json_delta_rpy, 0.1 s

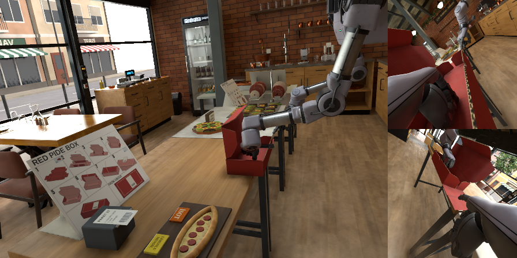R 309 -321 813, 8 8 -99, 69 71 11, 34, tips 21 44 80, 30 143 97, 5 43 74, -11 40 66, -27 37 60. L 437 67 814, 7 -30 -95, -19 93 -31, 0, tips 22 -44 80, 21 -50 125, 5 -44 75, -11 -40 66, -27 -37 59. Base. Camera 254 1302 1339, 34 -90 -27, -94 -32 -11

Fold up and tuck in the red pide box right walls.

{}
